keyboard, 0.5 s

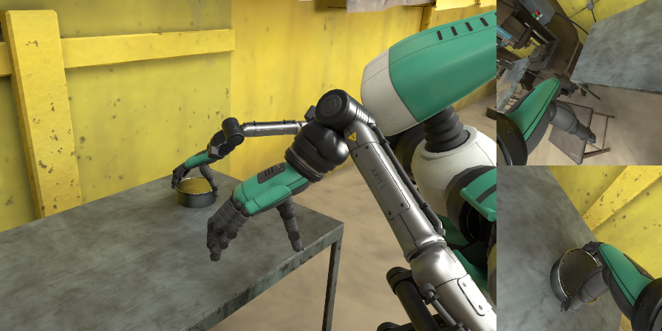R -142 549 1155, -2 100 4, -96 -3 29, 96, tips 18 -17 120, 22 116 118, 3 116 120, -14 114 118, -28 106 101. L 21 339 535, 0 100 0, 100 0 4, 96, tips 15 12 123, 21 -106 124, 4 -106 125, -13 -107 122, -28 -104 102. Camera 1185, 1 37 93, 100 -2 0

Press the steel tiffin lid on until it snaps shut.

R> thumb 0 -14 -8 index 0 12 -8 middle 1 11 -7 ring 1 12 -9 little 0 12 -10 L> d1
